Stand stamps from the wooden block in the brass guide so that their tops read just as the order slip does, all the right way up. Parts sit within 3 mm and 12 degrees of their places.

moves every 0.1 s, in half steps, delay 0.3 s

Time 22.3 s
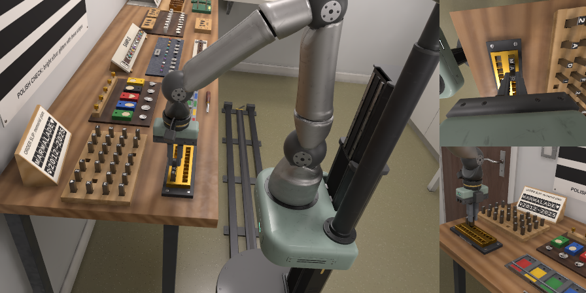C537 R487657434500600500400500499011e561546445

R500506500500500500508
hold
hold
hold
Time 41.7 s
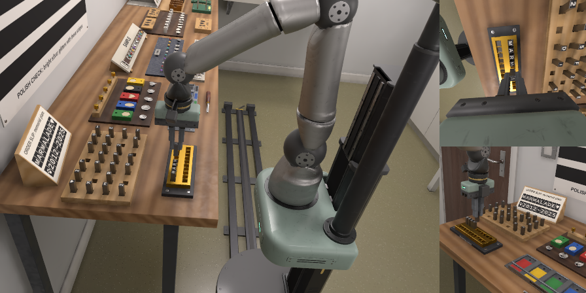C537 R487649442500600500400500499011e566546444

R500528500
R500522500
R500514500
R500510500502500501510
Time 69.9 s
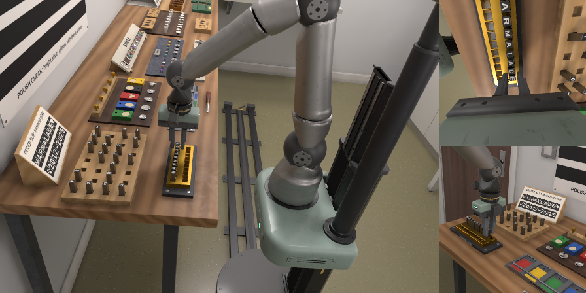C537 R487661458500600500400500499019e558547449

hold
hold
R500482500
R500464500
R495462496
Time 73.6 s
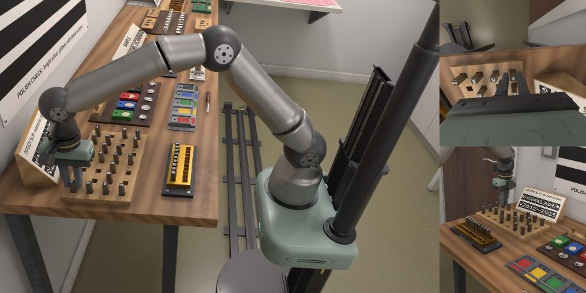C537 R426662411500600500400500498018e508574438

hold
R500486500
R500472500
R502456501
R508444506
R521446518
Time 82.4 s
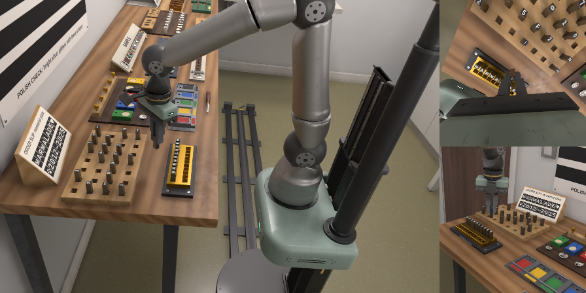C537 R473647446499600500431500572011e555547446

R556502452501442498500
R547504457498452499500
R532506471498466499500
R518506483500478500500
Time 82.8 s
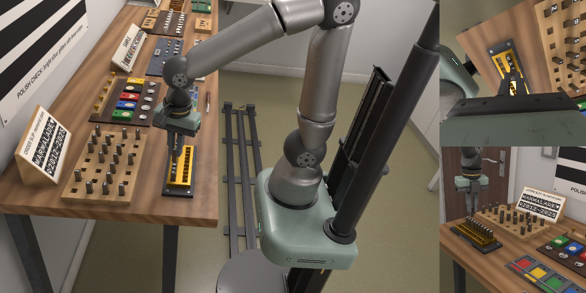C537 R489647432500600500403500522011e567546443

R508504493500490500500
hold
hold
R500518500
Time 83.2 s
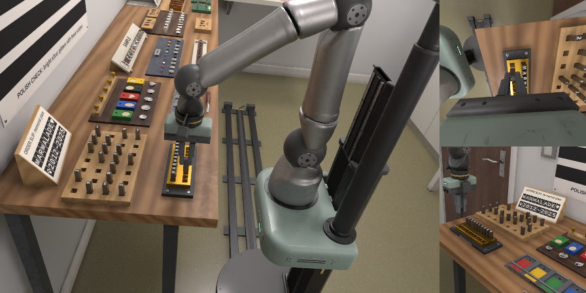C537 R495648427500600500400500499011e572545442

R500536500
R500540500
R500536500
R500528500
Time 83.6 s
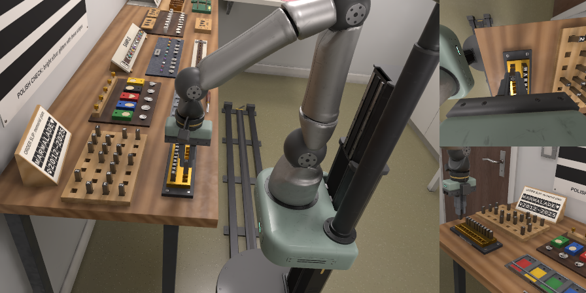C537 R495651427500600500400500499011e571545442

R500522500
R500514500
R500510500500500500510
R500506500500500500508
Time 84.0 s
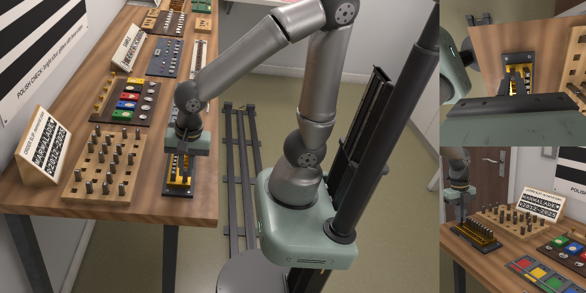C537 R495658427500600500400500499011e566546443

hold
hold
hold
hold
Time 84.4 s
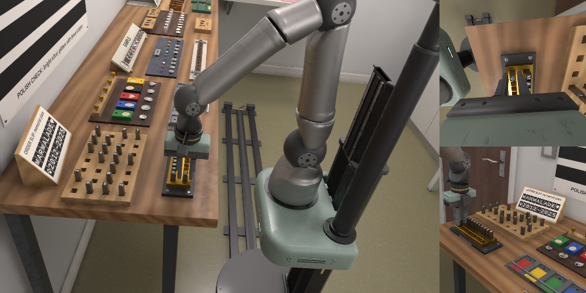C537 R495661427500600500400500499019e564546443

hold
R500482500
R498464499
R497460498
R488468496500500500504
R467482488
R446494479
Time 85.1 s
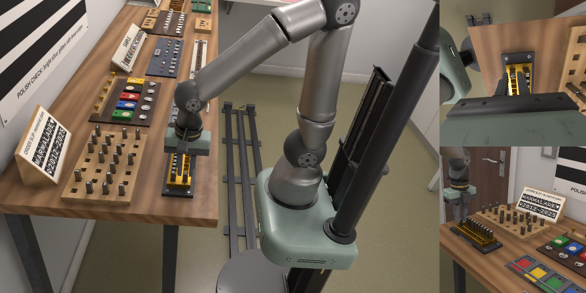C537 R495658427500600500400500499019e567546443

R426500472
R414500468
R408502466500498500500
R411502466
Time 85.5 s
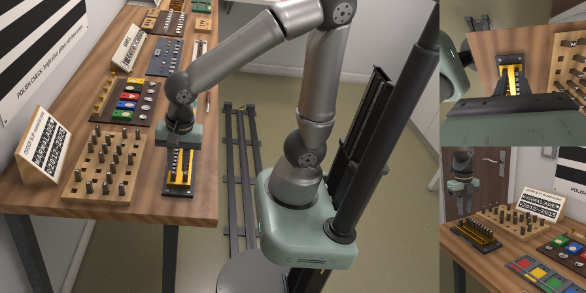C537 R488652424500600500400500499023e563546443

R418506469
R429512475
R452514481
R473514490
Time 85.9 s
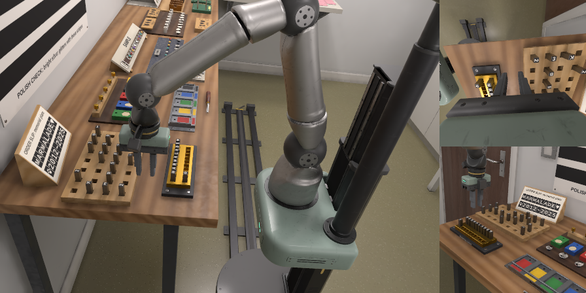C537 R471652417500600500400500498023e544551442

R488508496
hold
hold
hold
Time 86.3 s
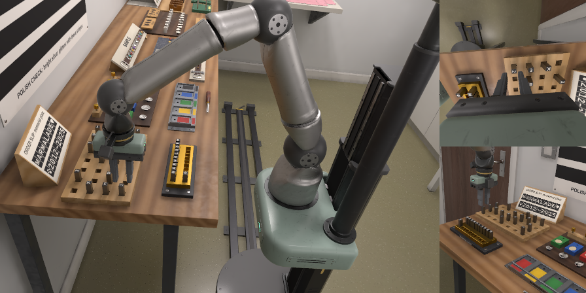C537 R457655412500600500400500498023e532556440

hold
R501518498
R501536498
R500532500
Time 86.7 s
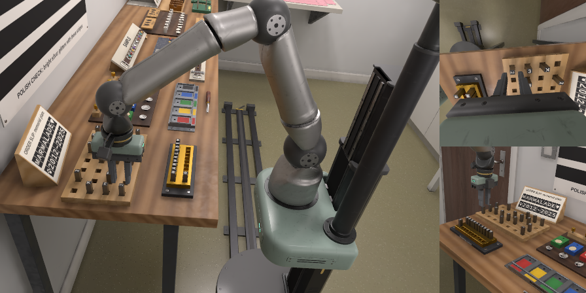C537 R456655412500600500400500498023e532556440

R500520500
hold
hold
R500500500500500500477
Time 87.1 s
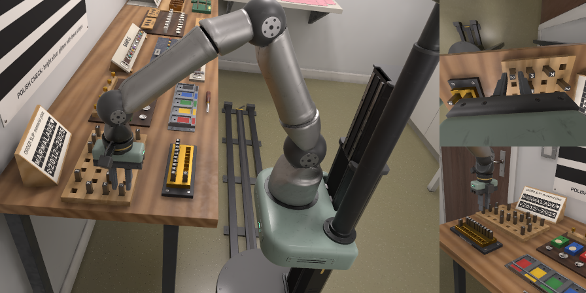C537 R456661412500600500400500498023e530557440

hold
hold
hold
hold
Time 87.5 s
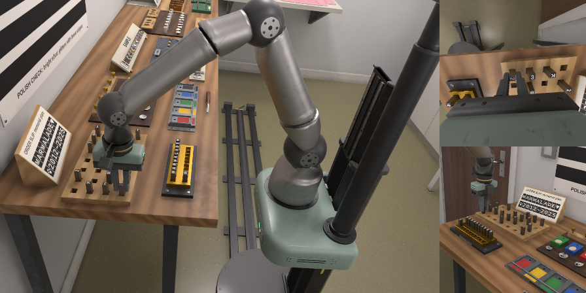C537 R456662412500600500400500498014e529557440

hold
R500488500
R502472501
R504454501
R508444503
R522448511
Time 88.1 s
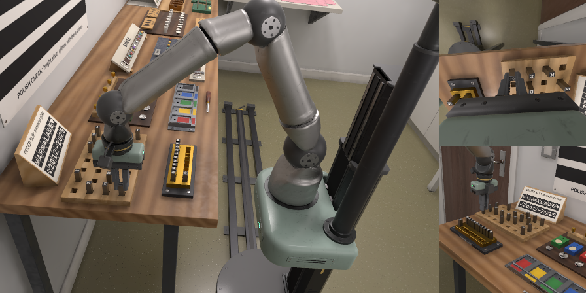C537 R456660412500600500400500498011e530557440

R540460520
R557476527
R569492531
R574500535
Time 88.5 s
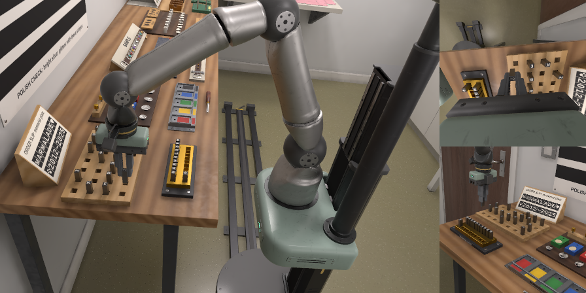C537 R460649414500600500400500498011e536554441

R575500536500502500500
R575500536
R573500537
R564502531
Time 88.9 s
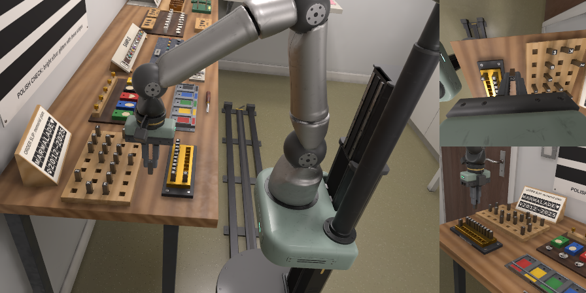C537 R475647421500600500400500498011e551548443

R555504526
R538506519
R522506511
R509504504
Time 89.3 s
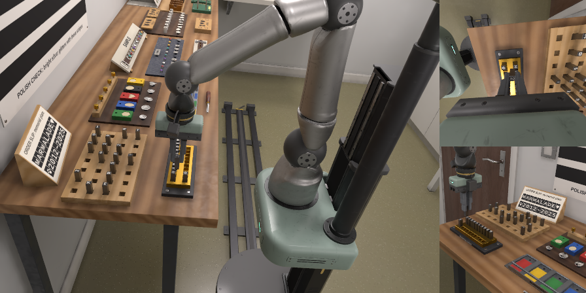C537 R491647428499600500400499499011e568545443

hold
hold
R500518500
R500534500
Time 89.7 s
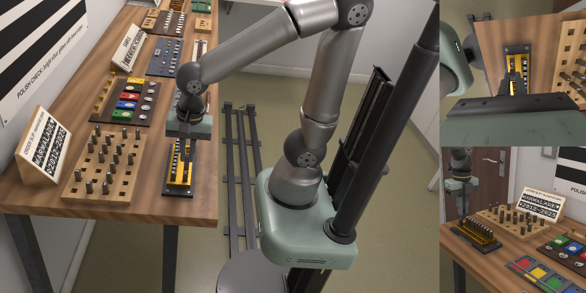C537 R495649430500600500400500499011e573545443

R499538502
R500536500
R500530500
R500520500
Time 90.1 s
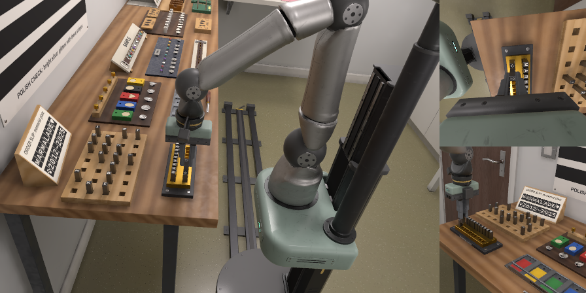C537 R495652430500600500400500499011e571545443

R500514500
R500512500500500500510
R500506500501500498508
hold
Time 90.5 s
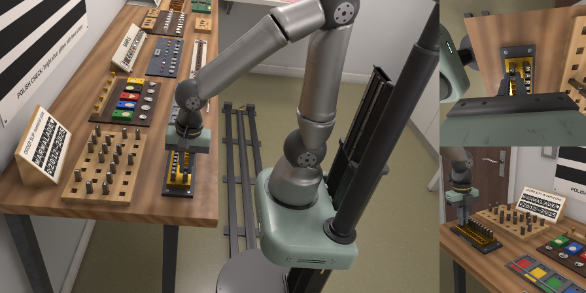C537 R495659431500600500400500499011e566546443

hold
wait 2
R500482500
R500464500500502500500
R494462501499508502500
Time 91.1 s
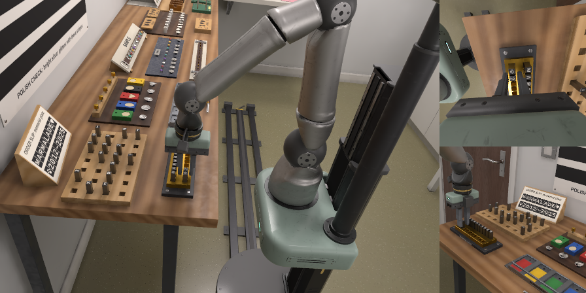C537 R495661431500600500400500499019e565546443

R486468502500518500504
R469482504500530500500
R448494509500542500500
R428500513500554500500
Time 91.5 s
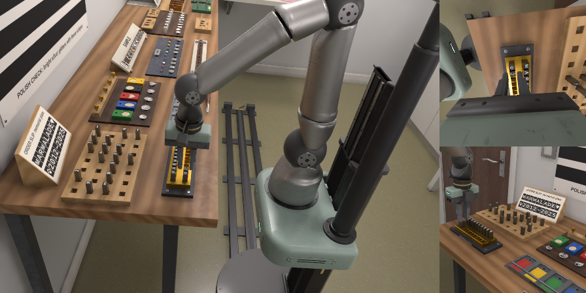C537 R495655431500600500400500502019e569545443

R414500515500564500500
R409500515500568500500
R409500515500568500500
R411500516502568501500
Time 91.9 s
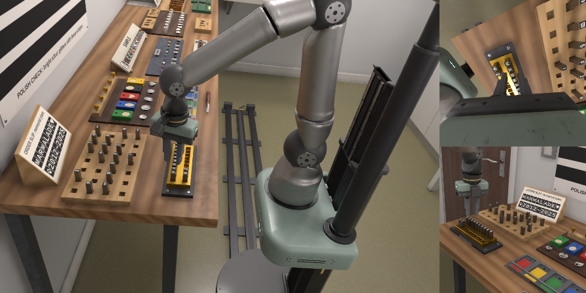C537 R486652432500600500404500527023e560546444

R411502516502568501500
R409502515499568502500
R411502516499566502500
R419506515502558501500
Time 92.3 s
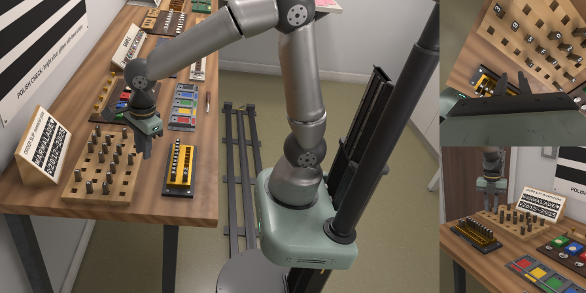C537 R463652436501600500435500576023e543551445

R432510511502548501500
R452514507499534502500
R474516505499522502500
R489510502
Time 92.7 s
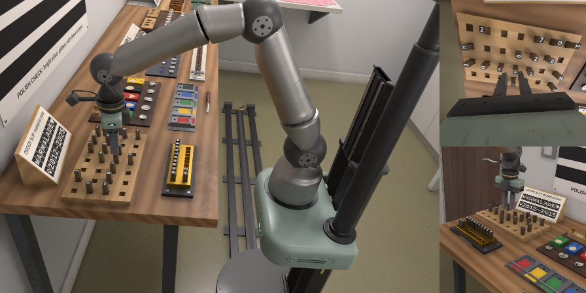C537 R444653439500600500479500598023e527559444

R496502499500502500500
R500500500
hold
hold
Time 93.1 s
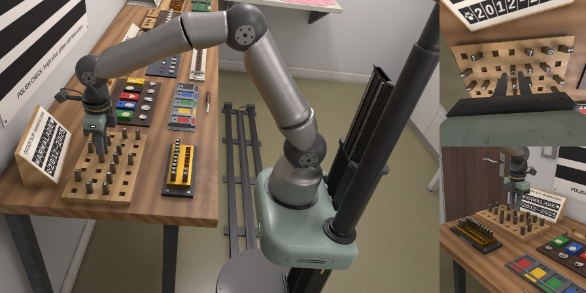C537 R437656440500600500498500600023e520563444

hold
R500518500
R499534502
R499532502
R500518500
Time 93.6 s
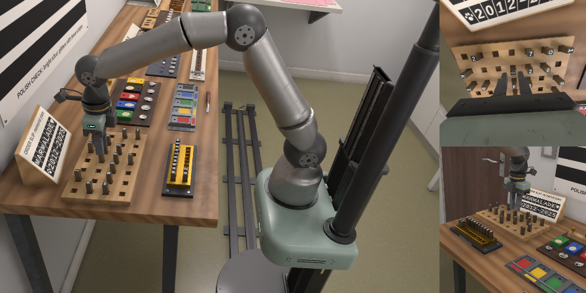C537 R437656440500600500498500600023e520563444

R500508500
hold
hold
R500500500500500500477
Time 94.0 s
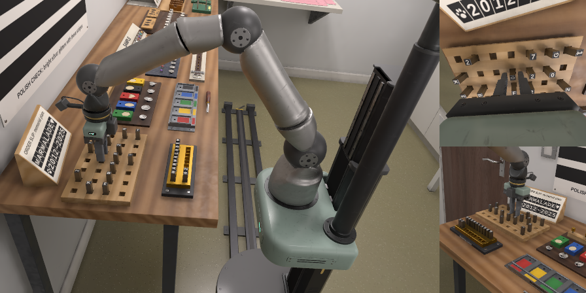C537 R437661441500600500498500600023e518564444

hold
hold
hold
hold
